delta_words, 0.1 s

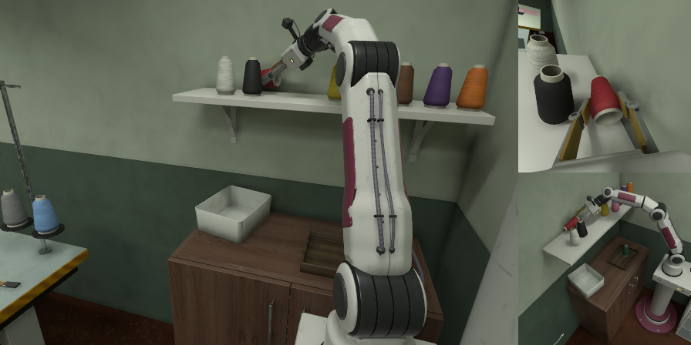R 39 70 1116, -55 50 67, 49 -47 74, 56. Camera 1424, 1 36 93, 100 -3 0

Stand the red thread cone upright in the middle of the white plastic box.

R right 2 up 1 near 2 cw 1 tipright 1 close 9
